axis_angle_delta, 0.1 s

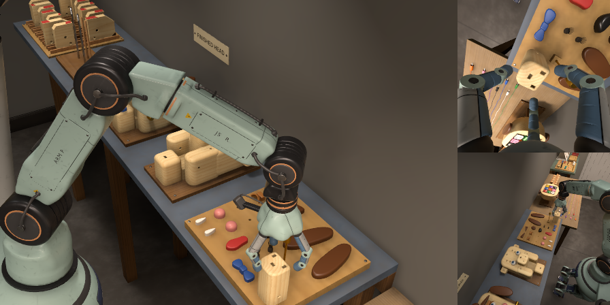R 409 -286 122, 1 0 -100, 99 13 1, 78, tips 0 -47 146, 40 23 147, -41 24 147. Base. Camera -16 -933 957, 35 73 -59, 91 -42 2

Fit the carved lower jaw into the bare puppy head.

position: 0.0 0.0 -1.7; gripper: 6.8; thumb: 0.0 0.5 0.0; index: -0.4 -0.3 0.0; middle: 0.4 -0.3 0.0
